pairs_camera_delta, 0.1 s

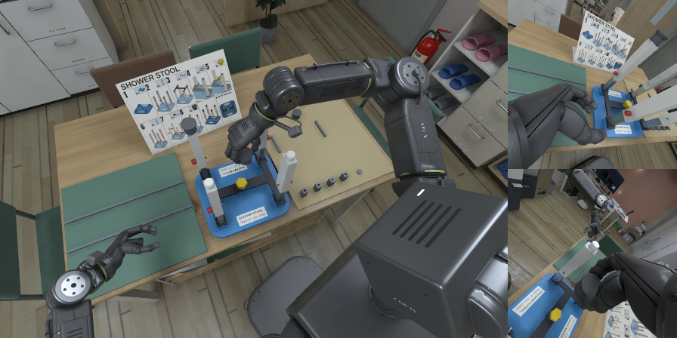R -23 -35 659, 0 45 89, -90 39 -20, 29, tips 12 18 104, 20 60 105, 5 59 105, -8 36 47, -18 35 43. L -261 180 676, 85 -2 52, 45 54 -72, 36, tips 13 -15 104, 19 -63 106, 5 -64 105, -8 -34 55, -18 -33 50. Base. Camera 1683, 2 -47 -88

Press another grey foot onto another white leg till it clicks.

R: position x=-47 y=+20 z=-47 rotation rx=-1.0 ry=+0.5 rz=+1.7 grip=-15 thumb thumb_x=+0 thumb_y=+14 thumb_z=-3 index index_x=-1 index_y=-6 index_z=-1 middle middle_x=+0 middle_y=-7 middle_z=-2 ring ring_x=+0 ring_y=+0 ring_z=+0 little little_x=+0 little_y=+0 little_z=+0 | L: position x=+0 y=+0 z=+0 grip=-1 thumb thumb_x=+0 thumb_y=+1 thumb_z=+0 index index_x=+0 index_y=+0 index_z=+0 ring ring_x=+0 ring_y=+0 ring_z=+0 little little_x=+0 little_y=+0 little_z=+0 | base forward=+0 left=+0 turn_left=+0.0
